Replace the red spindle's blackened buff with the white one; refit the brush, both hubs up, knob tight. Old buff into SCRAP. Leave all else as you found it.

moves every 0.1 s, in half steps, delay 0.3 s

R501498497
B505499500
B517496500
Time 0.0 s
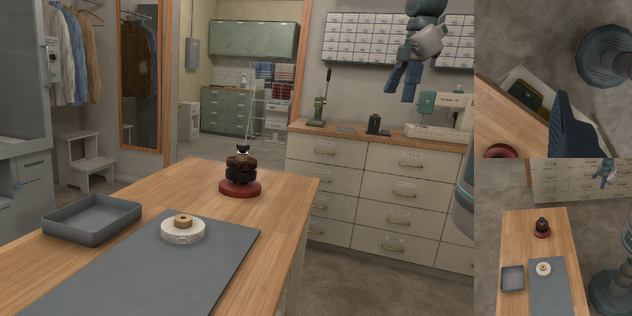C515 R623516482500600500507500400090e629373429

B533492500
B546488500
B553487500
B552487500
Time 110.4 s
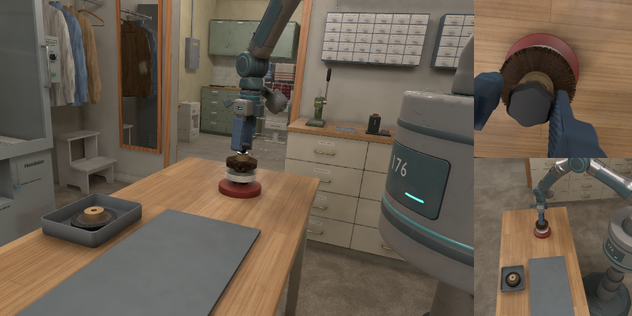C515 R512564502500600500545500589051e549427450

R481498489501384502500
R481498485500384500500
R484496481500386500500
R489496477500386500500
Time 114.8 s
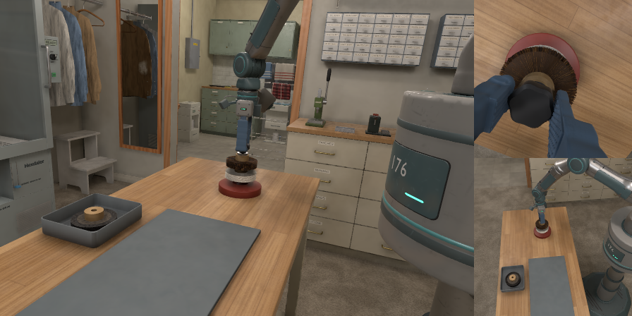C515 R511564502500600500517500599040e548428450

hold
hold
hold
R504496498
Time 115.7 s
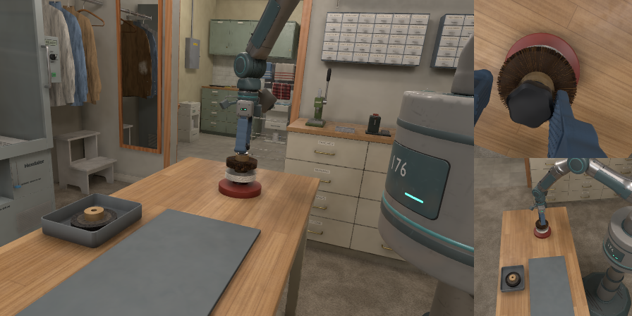C515 R511563502500600500518500598060e548427450

R521398465
R527406456
R529418455500498500500
R526438463
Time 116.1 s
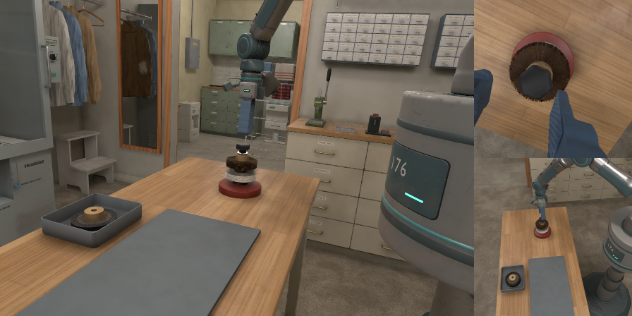C515 R513548501500600500519500598060e552415446

R518458473
R511480486
R504492494499500498500
hold
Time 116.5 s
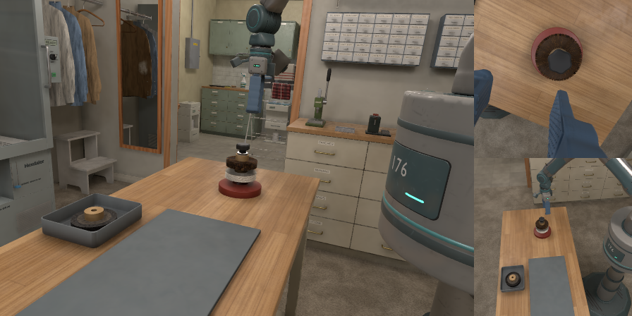C515 R518531493499600501519499598060e558399438

hold
hold
hold
hold
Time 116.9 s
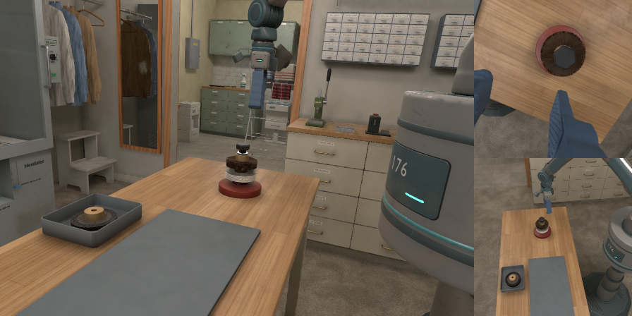C515 R519529492500600500518500598060e558397436

hold
R504498498
hold
hold
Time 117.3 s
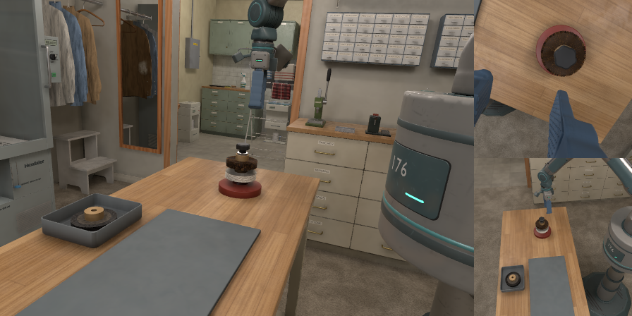C515 R519529492500600500518500598060e558397436

hold
hold
hold
hold
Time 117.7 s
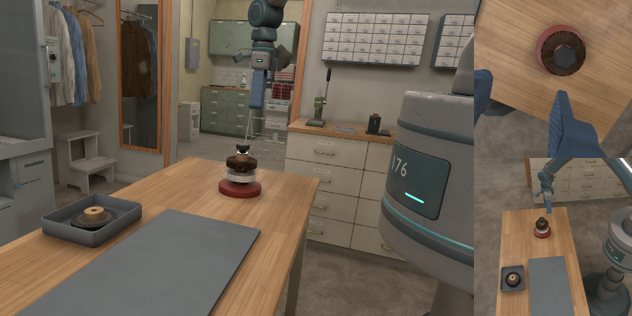C515 R519529492500600500518500598060e558398436

done
